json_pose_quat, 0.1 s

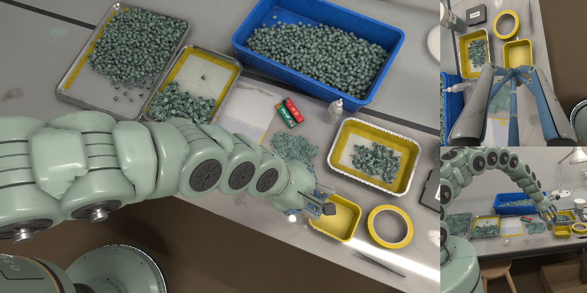R 506 -539 108, 20 -47 -86, -33 80 -51, 2, tips 0 -7 193, 3 -1 193, 4 6 191, -4 6 191, -3 -1 193. Camera 307 -460 808, 32 22 -92, 39 -92 -8
{"arm": {"position": [0.506, -0.539, 0.108], "rotation": [0.053, -0.190, 0.946, -0.257], "gripper": 0.002, "thumb": [0.000, -0.007, 0.193], "index": [0.003, -0.001, 0.193], "middle": [0.004, 0.006, 0.191], "ring": [-0.004, 0.006, 0.191], "little": [-0.003, -0.001, 0.193]}}

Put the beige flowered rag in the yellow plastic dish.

{"arm": {"position": [0.509, -0.581, 0.106], "rotation": [0.045, -0.179, 0.951, -0.250], "gripper": 0.050, "thumb": [0.000, 0.027, 0.175], "index": [-0.038, 0.013, 0.166], "middle": [-0.019, -0.027, 0.168], "ring": [0.020, -0.028, 0.168], "little": [0.037, 0.012, 0.167]}}
